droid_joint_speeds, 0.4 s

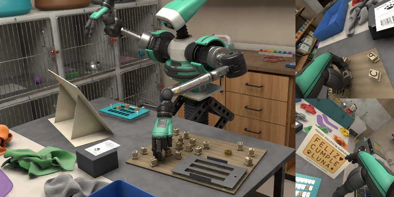R joints 127 38 -68 94 -96 107 -127, 479 -131 424, 0 0 -100, 100 0 0, 96, tips 15 -12 123, 21 106 124, 4 106 125, -13 107 122, -28 104 102. L joints 116 69 -121 88 60 -60 73, 579 482 35, 0 0 -100, -74 -67 0, 15, tips 15 -32 124, 24 -62 126, 6 -63 125, -10 -40 64, -21 -39 57. Torso joints 223. Base. Camera 1272 1498 667, -52 -80 -32, -83 56 -6

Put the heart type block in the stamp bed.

[0.00, 0.00, 0.00, 0.00, 0.00, 0.00, 0.00, 0.00, 0.000, 0.000, 0.000, 0.000, 0.000, 0.000, 0.000, 0.000, 0.000, 0.000, 0.000, 0.000, 0.000, 0.000, 0.000, 0.19, 0.16, 0.15, 0.22, 0.12, -0.12, -0.44, 1.00, 0.000, 0.000, 0.000, 0.000, 0.000, 0.000, 0.001, 0.004, 0.001, 0.000, 0.000, -0.011, -0.001, -0.002, -0.008, 0.000, 0.000, 0.000, 0.000]
